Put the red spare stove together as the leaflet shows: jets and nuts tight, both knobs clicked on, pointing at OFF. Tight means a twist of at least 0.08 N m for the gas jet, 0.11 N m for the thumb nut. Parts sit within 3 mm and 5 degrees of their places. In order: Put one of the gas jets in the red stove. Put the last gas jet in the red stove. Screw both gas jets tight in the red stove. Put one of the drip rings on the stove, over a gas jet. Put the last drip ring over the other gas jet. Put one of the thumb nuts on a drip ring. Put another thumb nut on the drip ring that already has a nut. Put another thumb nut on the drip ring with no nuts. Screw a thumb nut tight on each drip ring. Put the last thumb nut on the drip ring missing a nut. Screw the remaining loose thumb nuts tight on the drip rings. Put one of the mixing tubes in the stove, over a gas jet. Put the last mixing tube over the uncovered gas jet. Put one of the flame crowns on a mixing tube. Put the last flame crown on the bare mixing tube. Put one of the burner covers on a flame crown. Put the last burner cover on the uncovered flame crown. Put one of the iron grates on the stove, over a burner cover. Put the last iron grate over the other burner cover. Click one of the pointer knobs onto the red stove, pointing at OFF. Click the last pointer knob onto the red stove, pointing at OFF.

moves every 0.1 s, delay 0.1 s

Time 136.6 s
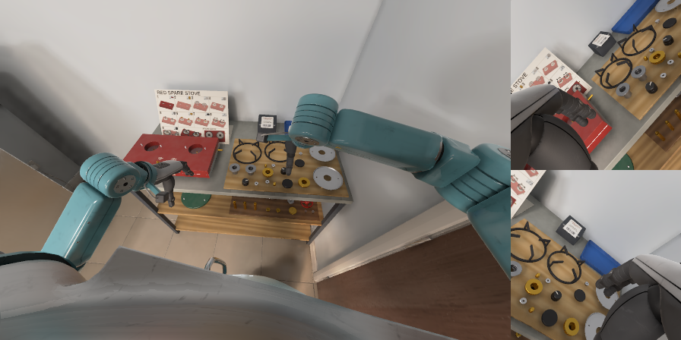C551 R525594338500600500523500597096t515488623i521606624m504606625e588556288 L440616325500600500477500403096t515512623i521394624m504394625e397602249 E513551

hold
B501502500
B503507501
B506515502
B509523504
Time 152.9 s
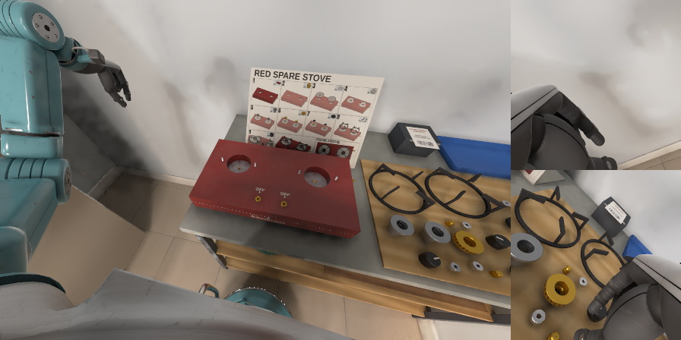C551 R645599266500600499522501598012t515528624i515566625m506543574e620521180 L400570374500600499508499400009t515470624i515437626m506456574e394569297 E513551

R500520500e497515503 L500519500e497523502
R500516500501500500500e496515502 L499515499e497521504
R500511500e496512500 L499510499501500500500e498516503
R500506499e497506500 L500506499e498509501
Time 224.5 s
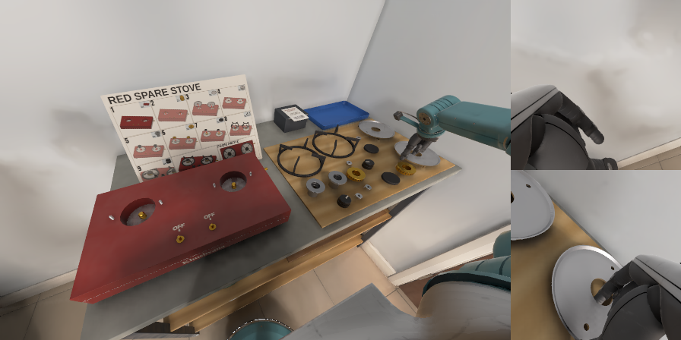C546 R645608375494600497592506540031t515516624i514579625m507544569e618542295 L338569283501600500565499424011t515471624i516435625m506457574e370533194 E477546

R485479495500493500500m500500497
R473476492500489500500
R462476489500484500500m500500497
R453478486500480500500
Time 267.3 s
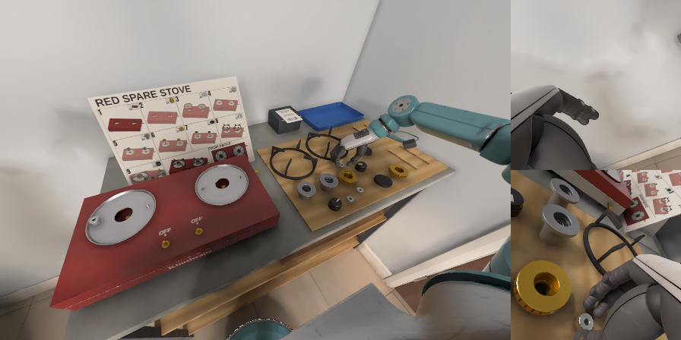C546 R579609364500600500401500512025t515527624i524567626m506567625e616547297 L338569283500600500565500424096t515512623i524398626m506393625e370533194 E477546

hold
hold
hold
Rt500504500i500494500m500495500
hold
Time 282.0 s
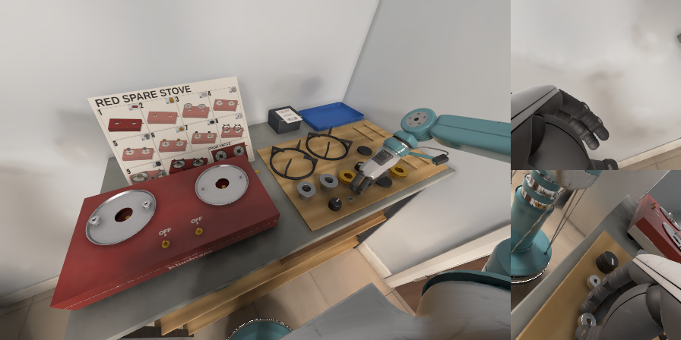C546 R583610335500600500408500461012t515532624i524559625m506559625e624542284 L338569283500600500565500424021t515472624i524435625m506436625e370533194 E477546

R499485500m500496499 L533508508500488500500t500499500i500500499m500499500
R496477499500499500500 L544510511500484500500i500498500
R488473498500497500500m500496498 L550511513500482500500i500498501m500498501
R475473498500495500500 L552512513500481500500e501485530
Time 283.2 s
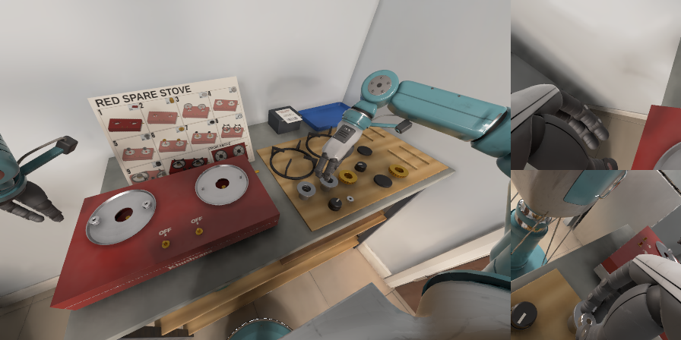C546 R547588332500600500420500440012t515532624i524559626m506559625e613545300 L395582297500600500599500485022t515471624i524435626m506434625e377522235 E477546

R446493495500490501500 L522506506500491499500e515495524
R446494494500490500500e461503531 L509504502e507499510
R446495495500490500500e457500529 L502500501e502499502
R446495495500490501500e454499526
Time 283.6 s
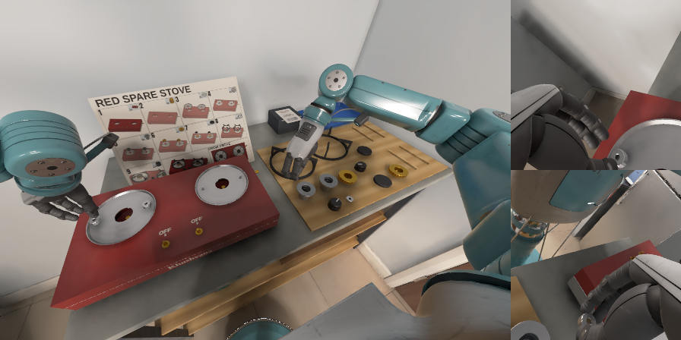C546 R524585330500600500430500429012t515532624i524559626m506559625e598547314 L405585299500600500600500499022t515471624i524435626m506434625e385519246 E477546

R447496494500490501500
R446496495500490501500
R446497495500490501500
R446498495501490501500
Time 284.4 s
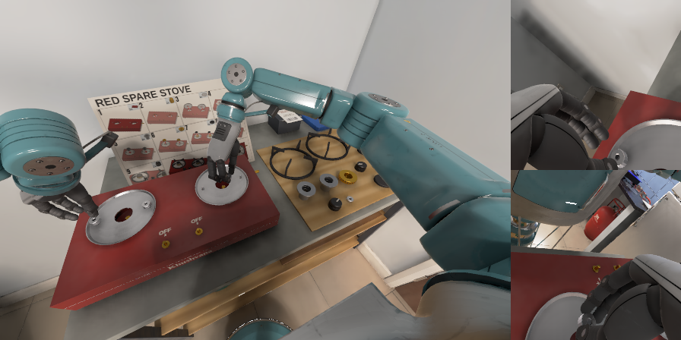C546 R478583326500600500454500411012t515532624i524559626m506559625e552546327 L405584300500600500600500499022t515471624i524435626m506434625e385519246 E477546

R468502497501494500500
R478502498501496500500
R488501499
Rt499509497i499495498
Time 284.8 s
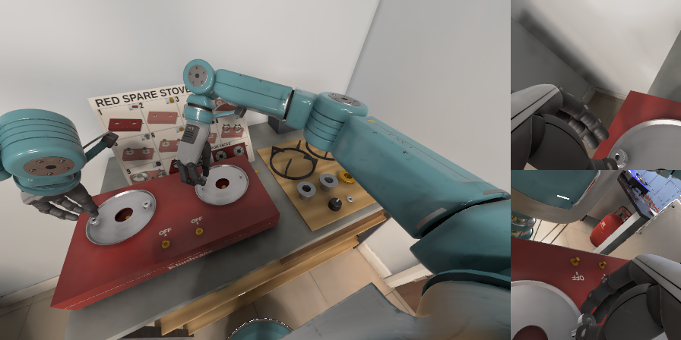C546 R464583324500600500463500407012t515532624i524559626m506559625e535545325 L405585300500600500600500499022t515471624i524435626m506434625e385519246 E477546

R499500500
hold
hold
R501505501500500501500 L500508501
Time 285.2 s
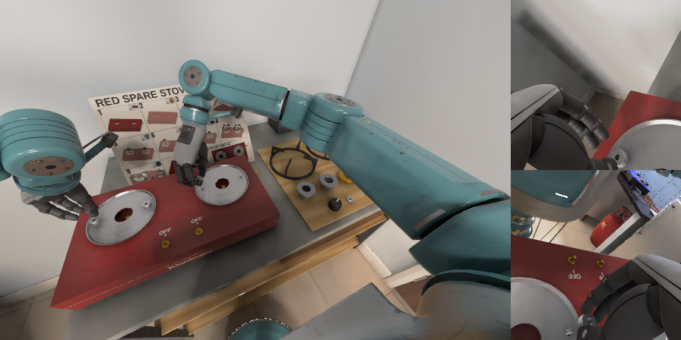C546 R463584324499600500463500407012t514533624i523559625m506560625e534545324 L405584300500600500600500499022t515471624i524435626m506434625e385519246 E477546

R502509501 L501516501
R501513501 L501518501
R500513501 L500513501
R500511500 L499506500
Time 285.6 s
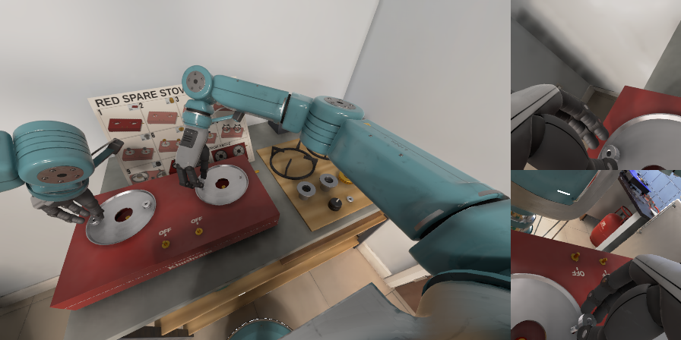C546 R463587324499600500463499407012t514533624i523559625m506560625e535547324 L406589300500600500600500499022t515471624i524435626m506434625e385522247 E477546

R500508500t501509498 L500502500
R500506500
R500504500
hold
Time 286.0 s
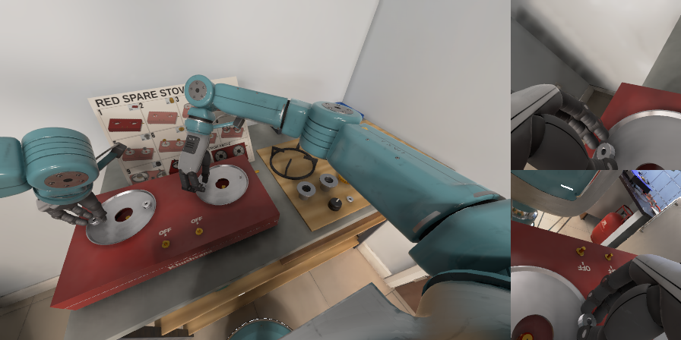C546 R463591324499600500463499407012t514532624i523559625m506560625e535549324 L406591300500600500600500499022t515471624i524435626m506434625e385523248 E477546

hold
R500500500
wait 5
L501500500
hold
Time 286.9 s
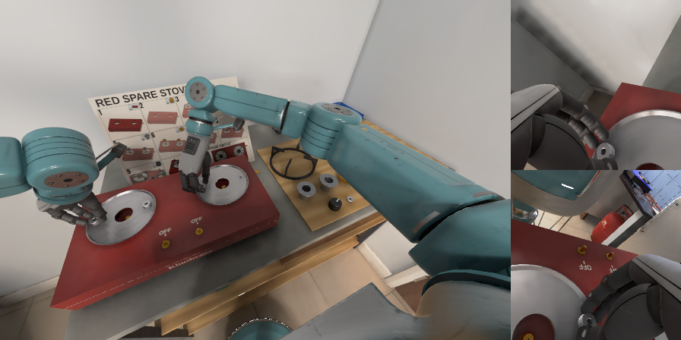C546 R463591324499600500463499407012t514533624i523559625m506560625e535549324 L406591300500600500600500499022t515471624i524435626m506434625e385523248 E477546

hold
hold
Rt502512496i499493497m500495498 Lt500496500i500506500m500505500
R500501500t502513496 L500500500500501500500
R500502500t502514496i499492498m500493498 L500501500t500496500i500506500m500505500
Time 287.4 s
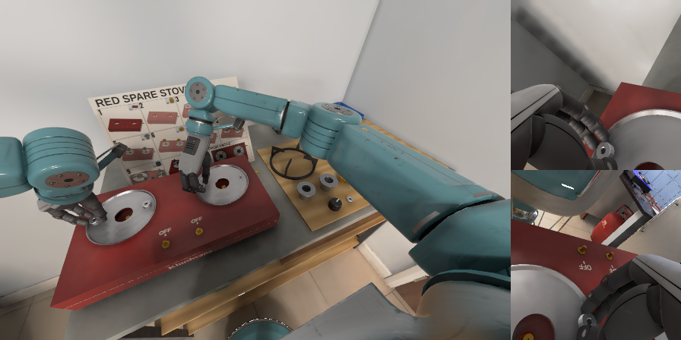C546 R463591324499600500463499407011t514533624i524558625m506560625e535549324 L406591300500600500600500499018t515470624i524437626m506437625e385523248 E477546

R500502500 L500501500500500500500t500496501i500501500m500500499
L500501500t500498499i500503499m500502499
R500502500500503500500 L500501500500503500500t501493497i499505498m500504498
R500503500500521500500 L500501500500522500500t501488495i499508497m500507497
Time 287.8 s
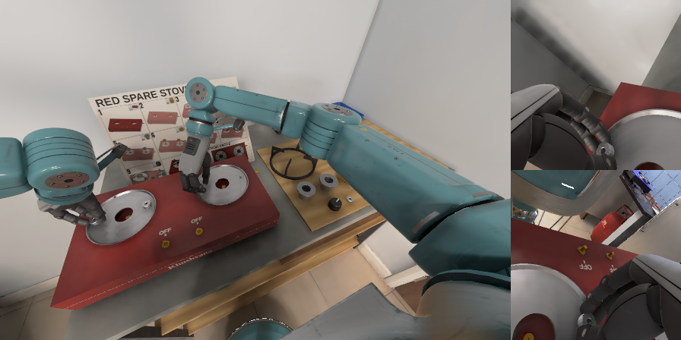C546 R463592324498600500463499407011t514533624i524557625m506559625e535549324 L406591300500600500600500498014t515468624i524440626m506438625e385523248 E477546

R500502500500540500500e541501509 L500501500500542500500t501487496e482497470
R500502500500550500500 L500500500500553500500
R500502501500552500500 L500500500500555500500
R500502501500551501500e525498502 L500500501500553500500i498506498e479508450
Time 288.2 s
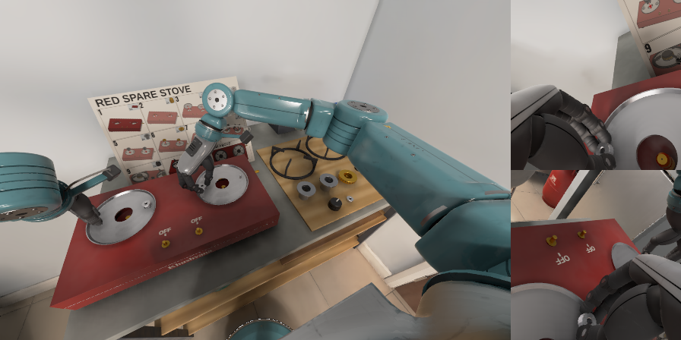C546 R463592324500600501419500441010t514533624i524557626m506559625e548549327 L406591300500600500581500442011t516466624i524441625m507439624e378523237 E477546

R500502501500548501500e526485501 L500500501500550500500
R500502501499546502500 L500500501500548500500
R500502501499544501500e507491500 L500500501500547499500
R500502501500543501500 L500500501500545499500
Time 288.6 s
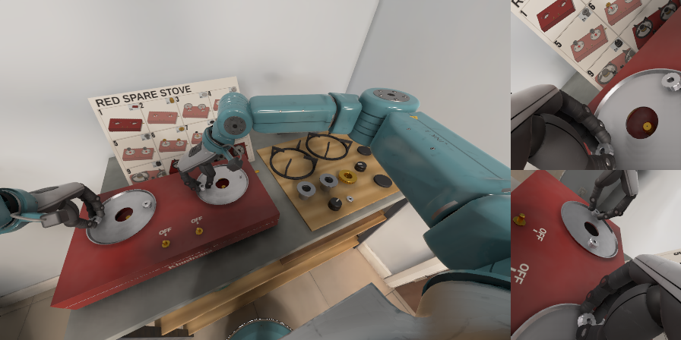C546 R463592325500600502400500505010t515533624i524557626m506559625e559544328 L406592300500600499523499403011t515467624i524441625m507440624e371527219 E477546

R500502501500540500500 L500500501501542500500
R500502502500538500500 L500500501501540500500
R500502502500538500500 L500500501500539500500
R500502502500539500500 L500500502500540500500e499516510
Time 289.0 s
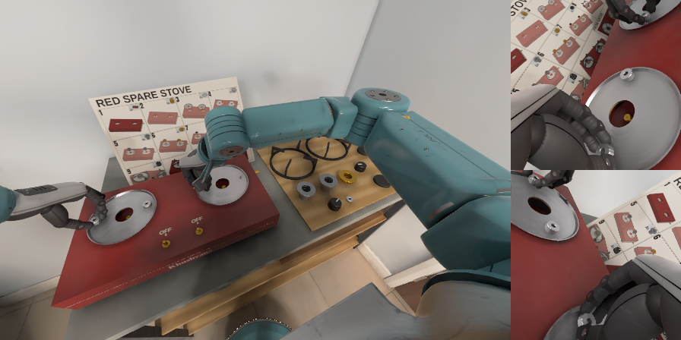C546 R463592325500600501418500558010t515533624i524557626m506559625e555544328 L406592300500600499464499407011t516467624i524442625m506440624e370529212 E477546

R500502502500539500500 L500500502501541500500e499523515
R500502502501543500500e463499495 L500500501500546500500
R501502502500549499500e457496492 L501500501500552500500
R501502502500552499500e453483488 L501500501500555500500
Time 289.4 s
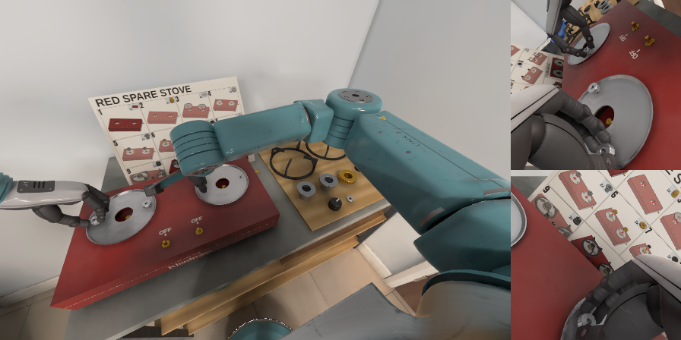C546 R463592325501600501465500594011t515533624i524557626m506558625e543544327 L405592300500600500416500445011t517467624i524441625m507440624e370536218 E477546

R501502501500553499500e453470484 L501500501500556500500t499487496m500504499
R502502502501553499500e456472481 L501500501499557501500
R502502502501553499500 L502500501499556501500
R502501501501538499500e474503487 L502500501499541500500
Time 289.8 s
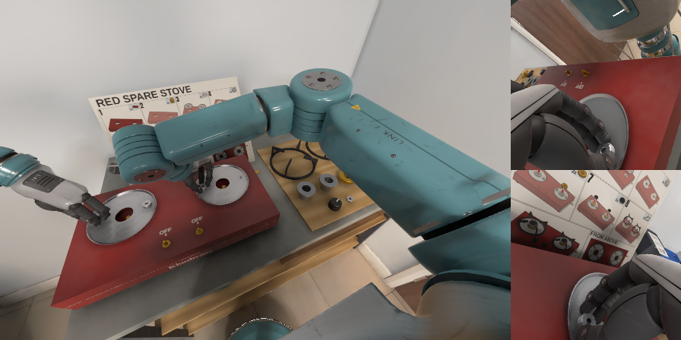C546 R463592325501600500538500592011t515532624i524557625m506558625e524535321 L405592300500600501402500522011t517467624i524441625m507440625e376537237 E477546

R502501501500517500500 L502500501499519500500
hold
R501502501 Lt497488496
hold
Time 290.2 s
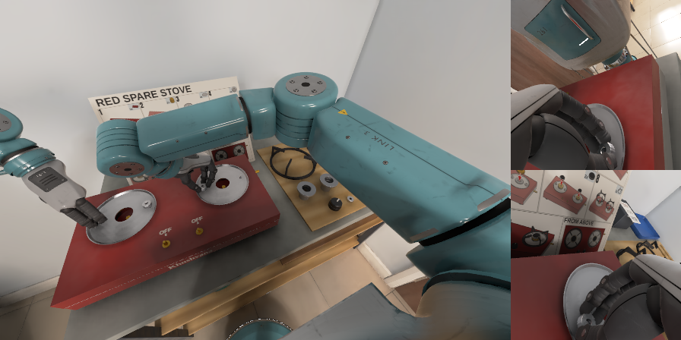C546 R463592325501600499560500580011t515532624i524557625m506558625e518535317 L406591300501600500411501546011t517467624i524441625m507441625e380538246 E477546

R502501501500500501500t501510497i499496498m500497499 L502499501499501502500t498492497i499504499m500502499
R502499500500500505500t500502500i500499500m500499500e508494504 L502499501496501505500t500498500i500501500m500501500
R503497500499493508500t500499500i500501500m500501500e517491508 L503498501495494507500t500501500i500499500m500499500
R502496500500473507500t500499500i500501500m500501500 L502496501497475506500t500502500i500499500m500499500e493492487
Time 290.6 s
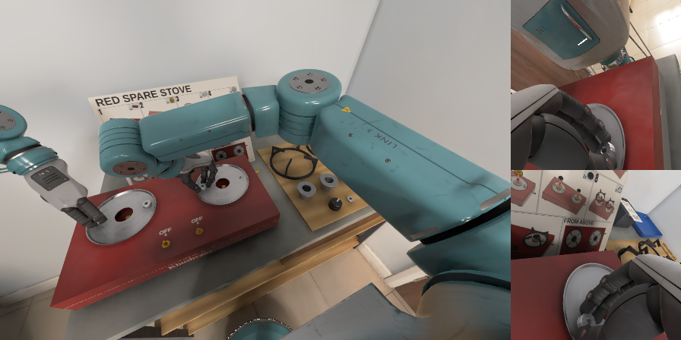C546 R463591325497600499559502581013t515531625i525558626m506559626e519534318 L406591300497600498411499546013t517468624i524440626m507440625e381537247 E477546

R501494500503453504500t500499500i500502500m500502500 L501494500501456504500t500502500i500498500m500498500e481492464
R501494500505444502500t500498500i500503500m500503500 L500494498504448503500t500502500i500498500m500497500e477493453
R500495500505443502500t500496500i500507500m500506500 L500496498504447502500t499502500i500496500m500496500e480494450
R500497500505443503500t500498500 L500498499504447502500t499502500m500496500e485493453
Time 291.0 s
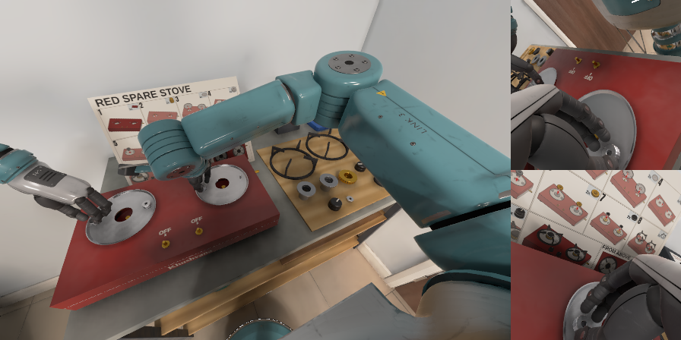C546 R463589325492600499497500600017t515529625i524560626m506561626e534530323 L406589300493600497401493487018t517470624i524437626m507438625e375535235 E477546

R501499499504444503500 L500500499505448502500t499502500
R501500500504447502500i499502500e548505504 L500500499505451501500t499501500
R500500501504451502500 L501500499505454501500
R500500501503456502500 L501500499504460501500
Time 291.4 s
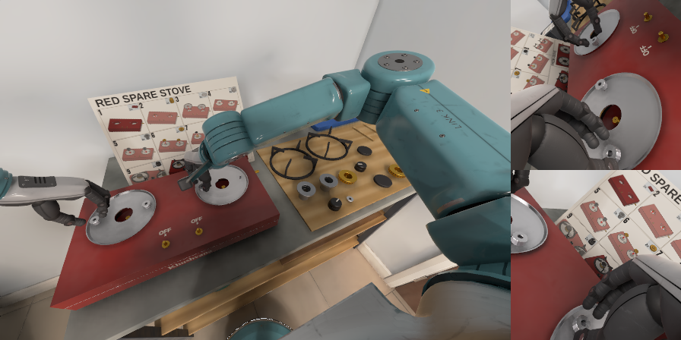C546 R463589325490600499427494568024t515527625i524566626m506566626e554530327 L405589300493600498436494424022t516472624i524435626m507434625e370532218 E477546

R501501501502462502500e520500499 L501500499503465501500
R500500502502465502500 L500500500503467501500
R499499502503466502500 L500500500503468501500
R499499502503467502500 L500500501503468501500
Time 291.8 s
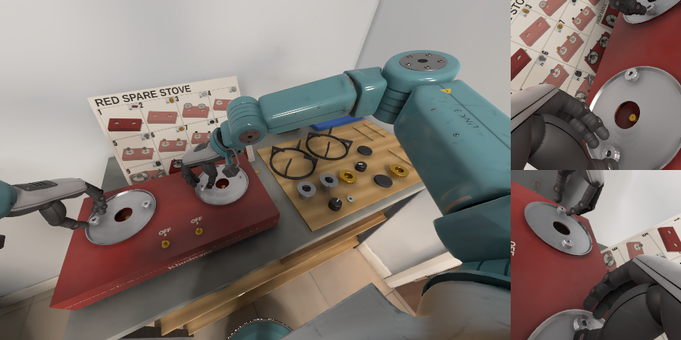C546 R463589324489599497402490519024t515527625i523566626m506566626e563530326 L406589300491600499481497402022t516472624i524435626m507434625e370530213 E477546

R499500501503467502500e497529503 L501500501503468501500
R500501501503465502500 L500500501503467501500
R500501500504458501500 L500502500503462501500
R500500500504452502500 L500503500504457502500
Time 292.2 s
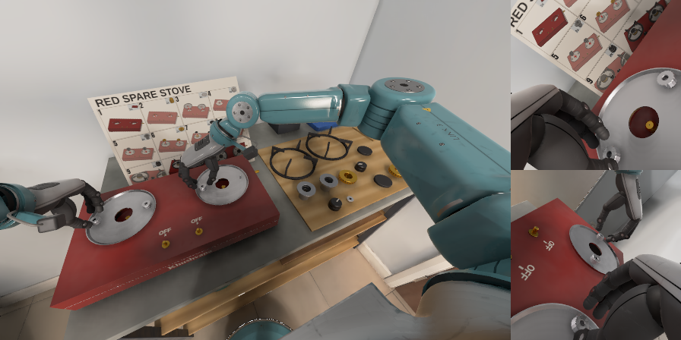C546 R463589325489599496405488470024t515527625i523566626m506566626e562539327 L406589300491600499528501404022t516472624i524435626m507434625e371529219 E477546

R499502499504448502500 L500505501504452502500e517494549
R500504500505445502500 L501506501504450502500e522497553
R499505500506443502500 L501504500503464502500e516501537
R499505500505443502500 Le508500516
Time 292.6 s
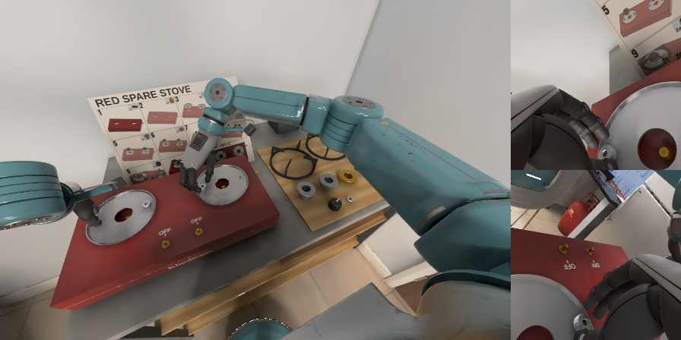C546 R463590325489599493453489412024t515527625i523566626m506566626e545547327 L406591300489599498581508442022t516472624i524435626m507434625e377528237 E477546

R499503499504461501500
R500501499503483499500
L501501500
L500501500500499500500
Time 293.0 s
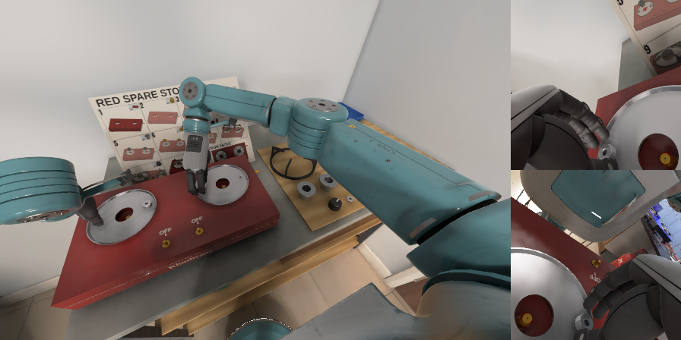C546 R463591325490599493497492400024t515527625i523566626m506566626e527546322 L406591300489599498585509448022t516472624i524435626m507434625e379528241 E477546

hold
R500500499500500500500 L500500500500500500500
R500500500t500506500i500495500m500495500 L501500500t500496500i500506499m500504500
R500501501t500507500m500494500 L501501500
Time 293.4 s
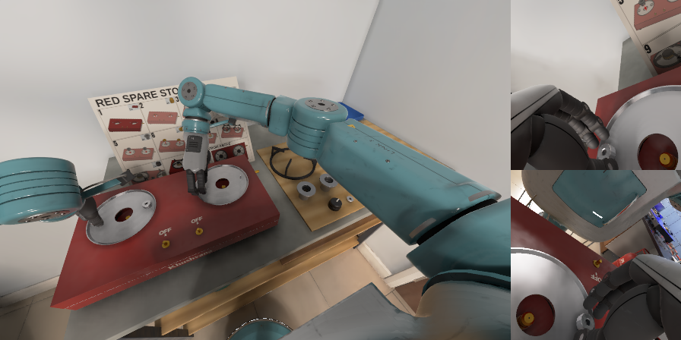C546 R463591325491599493497493400023t515528625i523566626m506566626e527546322 L406591300489599498585509448022t516472624i524435626m507434625e379528241 E477546

R500502500t500507500i500494500m500494500 L500502499t500496500i500506500m500504500
Rt500501500i500494500m500494500 Lt499496500i500504500m500504500
Ri500494500m500499499 Lt499501500i500502500m500499500
Rt501508498i500498499m500497498 L500501500t500497499i499501499m500501499
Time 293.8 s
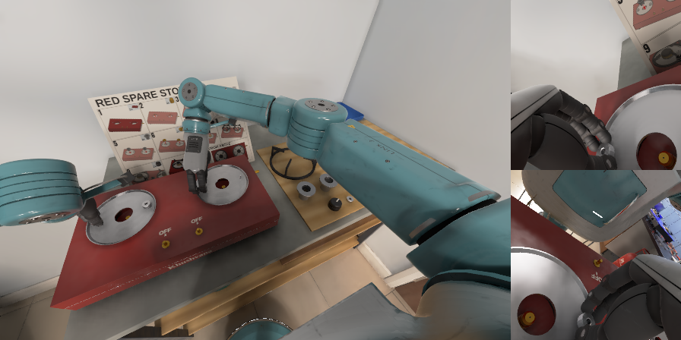C546 R463591325491599493497493400014t515531625i524560626m506560626e527546322 L406592300488599498585509448013t515468624i524441626m507438625e379528241 E477546

R500501501500508500500t502515496i499497498m500496497 L500501500499508500500t501491497i498503498m499504498
R500501501498529499500t502517495i499496498m500494498e533503512 L500501500497529499500t501490497i499504498
R500501500496547498500t501514496i499495498 L500500500496546498500
R500500499495555498500t501514496i499493498 L500500499495554497500t500490497i499505499m500504499
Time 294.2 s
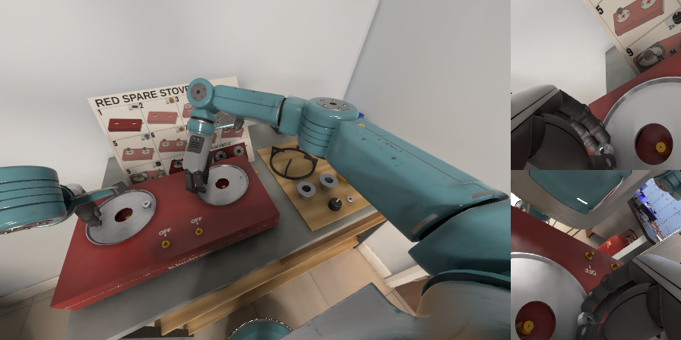C546 R463592325490599494470492405012t515534625i524561626m506561626e533547324 L406592300489599498569506428012t516467624i524441625m506439624e377528237 E477546

R500500499495555499500t502515495i498492497m500492496e558498508 L499500500495554498500t500489497m500505499e485505450
R500500500495551499500t502516495 L499500500496551498500i499506498m500505498
R500500500495547499500e537479501 L499500500496547497500e496499473
R500500500496541500500m499492497 L499500500497541497500i499505498m500505498
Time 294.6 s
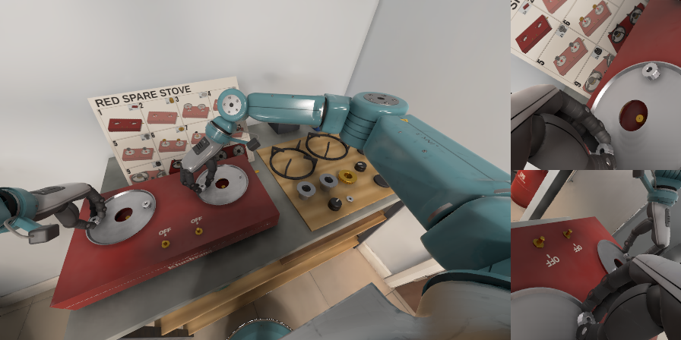C546 R463592325490599496413489452012t515534625i524561625m507560625e555546328 L406592300490600498501498400011t516466624i524442625m506439625e370530218 E477546

R500500500496536500500e516470498 L499500501498535498500
R500500500496533500500 L499500501498532498500
R500500500496532499500e502478497 L499500501497532499500e500499509
R500500499496532499500e501497499 L499500501497533499500t499488496
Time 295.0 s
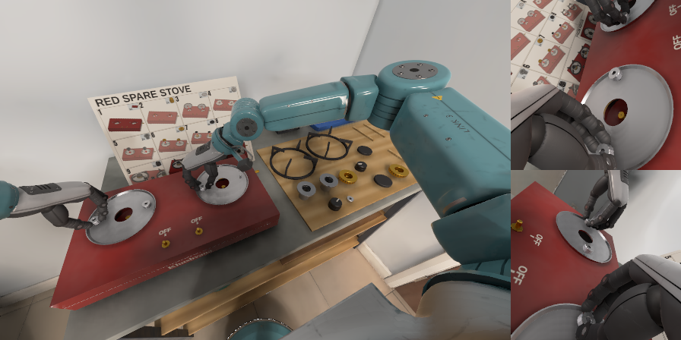C546 R463592325489599497401489502011t515534625i524561626m506560625e563533327 L406592300493600499452495412011t516467624i523442625m506440624e370530214 E477546

R499500500497534499500e499514502 L500500501497533499500
R499500500497537499500 L500500501497535499500
R499500500496544499500 L500500501496543498500e507504533
R499500501495552498500 L500500501496551498500
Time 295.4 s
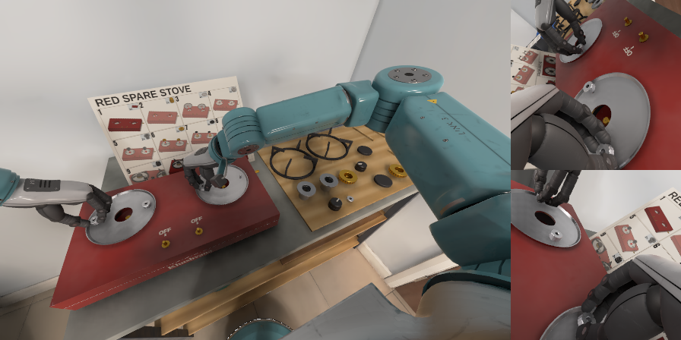C546 R463592324489599498414492551011t515534625i524561626m506560625e562535327 L406592300493600497416493446011t516467624i523442625m506440624e371532220 E477546

R499500501495556498500 L500500501495555498500
R499500501496557498500e448499496 L501500502495556498500
R499500501496556498500 L501500502495556498500e527502553
R500500501495556497500e447499488 L501500501495556499500
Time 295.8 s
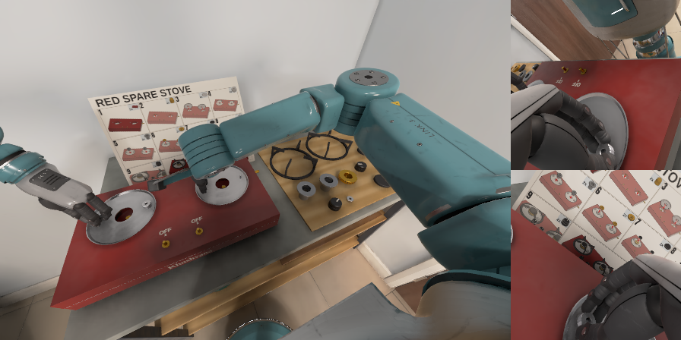C546 R463592325490599499475499597011t515533625i523560625m506559625e545536327 L406592300495600496402496522011t517467624i523442625m506440624e377534239 E477546

R500500501495557497500m500495498e449486483 L502500501495556500500t497487496m500503499
R500500501496552497500e455476480 L502500501495551499500
R500499500498532498500 L502499501496531500500
R501499500499512499500e490493494 L502499501498512501500
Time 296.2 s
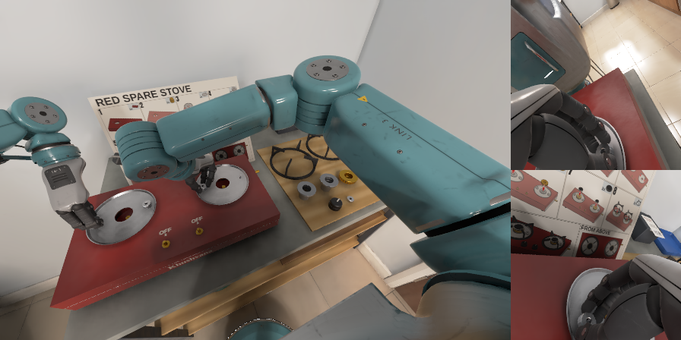C546 R463592325493600499547504588012t514533625i523559625m506559625e525531321 L406592300494600494442501581011t517467624i523442625m506440624e389535256 E477546

hold
hold
Rt502516495i499494498 Lt497488496m500503499
R501498501t501508498i500497499m500498499 Lt498494498i500502499m500501499
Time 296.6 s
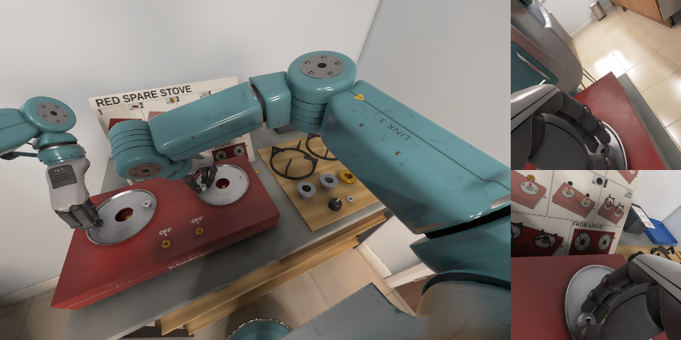C546 R463592325493600499551504586012t515533625i523560625m506559625e523529319 L406592300494600494445502584011t516467624i523441625m506440624e390535258 E477546

R501497501500497500500t500499500i500501500m500501500 L502498500500496501500t500501500i500499500m500499500
R501496501501478501500 L502496500502478502500
R501494501503458502500t500499500i500502500m500502500e533487511 L501494500503458503500t500501500i500498500m500498500
R501494500505447502500t500499500i500503500m500503500e544487513 L500494500504448503500t500501500i500498500m500497500
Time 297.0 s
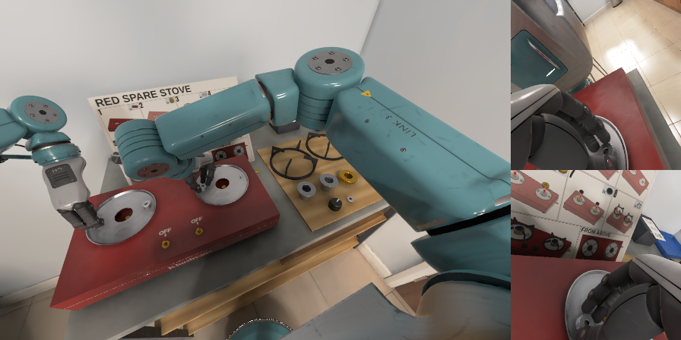C546 R463591325492600499532504595015t514530625i523560625m506560625e525528320 L406591300493600494429499571015t516469624i524440625m506439624e388535256 E477546

R500496499505444502500t500497499i500504500m500504500e548493512 L499495499505446502500t500503500i500497500m500497500
R500498499504444502500t500496499i500504500m500504500e552500511 L499497499505445502500t499503500i500496500m500498501
R501499499504444502500m500503500 L499498499505445502500m500498501e476495448
R501500499504445502500t501499500 L500500499505446502500i500498501
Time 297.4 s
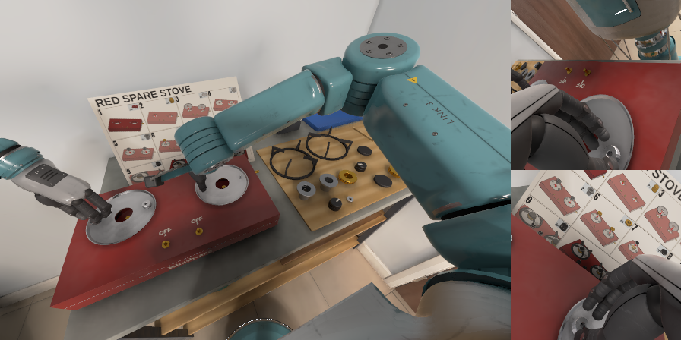C546 R463589325491600499455497589022t514528624i524565625m506564625e544525325 L406589300493600496400493500021t516471624i524436625m506436625e377533239 E477546

R501500499504447502500e540502501 L500500500505448501500e487492455
R501501500503455502500e526494498 L500500499505456501500i500499500
R500499501503464503500t500501500 L500500499504465501500m500499500
R500500501502469502500 L500500499503469501500
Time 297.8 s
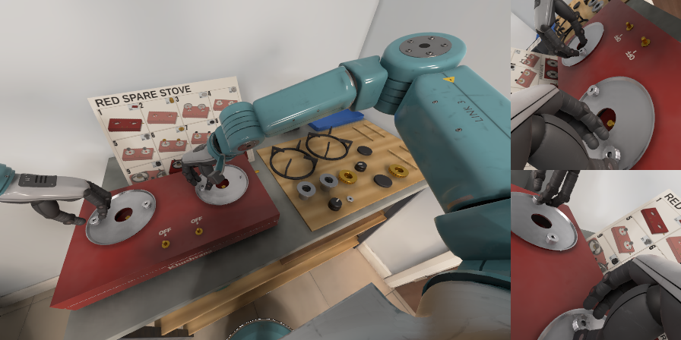C546 R463589324490599498408491539024t515527625i524566625m506565625e560525326 L406589300493600498423493436022t516472624i524435625m506435625e371530221 E477546

R500500501502470502500 L499500500503470501500
R499500501502470502500 L500500500503471501500
R499500501503470501500e500536506 L501500500502471501500
R500500500503470501500e499545505 L501500500502471501500e499502497
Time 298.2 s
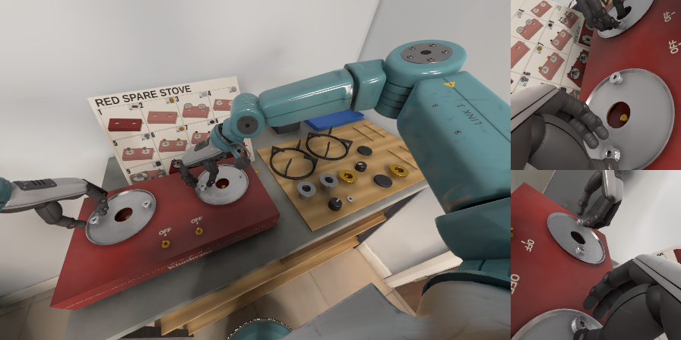C546 R463589325488599496401488497023t515528624i524566625m506565625e563527326 L406589300492600499457495410023t516472624i524434625m506434625e370528214 E477546

R501501500503466501500e490547503 L500501500503467501500
R500500500503460502500 L500501500504461501500
R499501500504455502500 L500500500504455502500
R499502501505450502500 L500501501505450502500
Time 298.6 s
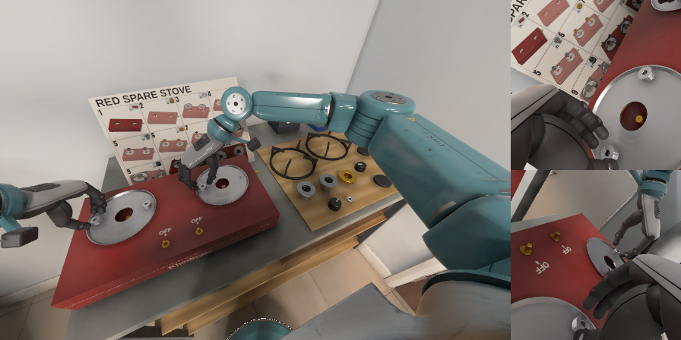C546 R463589325489599494416487448023t515528624i524566625m506565625e558545327 L406590300491600498506499400023t516472624i524434625m506434625e371528215 E477546

R500504500505446502500 L500503501506447502500
R499506500505444502500e437495489 L500505501505445502500e519495555
R499506500505449501500e441489484 L500505501504450502500e522496553
R499503500504469500500 L500504500502469502500
